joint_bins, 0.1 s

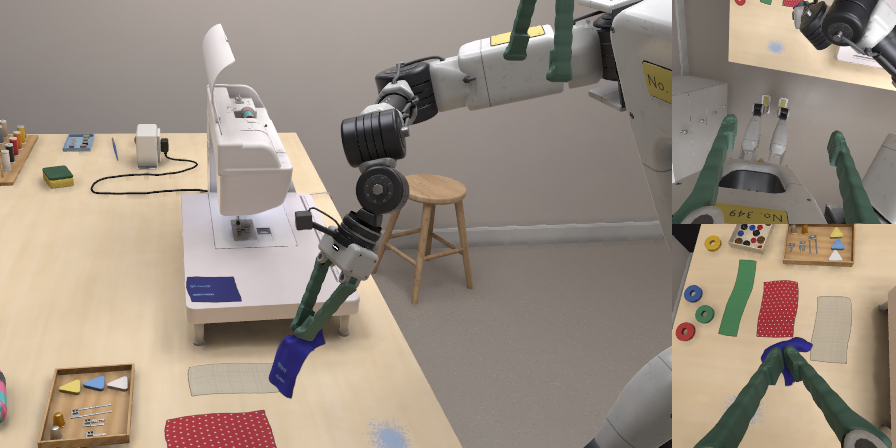R joints 97 21 -83 92 -68 -40 133, 657 -87 903, 48 13 -87, 26 -97 0, 2. L joints 170 -5 -88 93 -81 53 -167, 349 -63 1328, 0 0 -100, 0 -100 0, 124. Torso joints 476. Camera 842 891 1517, -21 -89 -40, -98 20 6

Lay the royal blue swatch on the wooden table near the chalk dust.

121 130 128 132 131 122 126 8 128 128 128 128 128 128 128 255 128
